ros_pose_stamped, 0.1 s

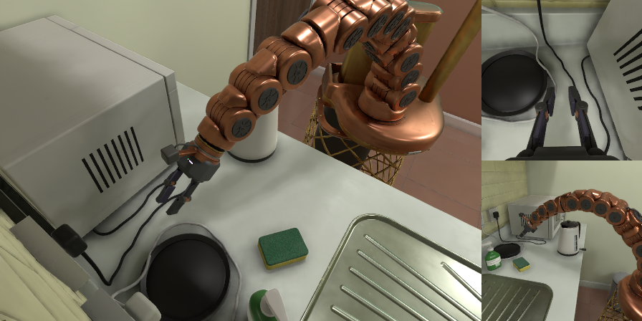R 625 -565 95, 50 -49 -71, -58 -80 14, 24. Camera 927 -382 600, -66 -8 -75, -16 99 4
pose: {position: {x: 0.6252, y: -0.5652, z: 0.0945}, orientation: {x: 0.889, y: -0.260, z: 0.334, w: 0.175}}
gripper: {position: 0.0244}

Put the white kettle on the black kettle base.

pose: {position: {x: 0.5953, y: -0.5585, z: 0.1258}, orientation: {x: 0.902, y: -0.227, z: 0.320, w: 0.180}}
